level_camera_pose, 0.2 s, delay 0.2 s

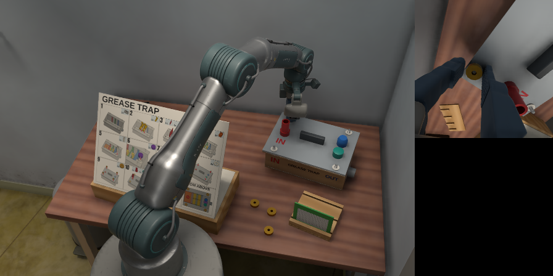R 224 1059 1108, 0 100 1, -8 1 -100, 35. Base. Camera 1197, -4 72 69, 100 6 0
R556765527500600501492501400035 B500500500

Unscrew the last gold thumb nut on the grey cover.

R553765529500600501418500443035
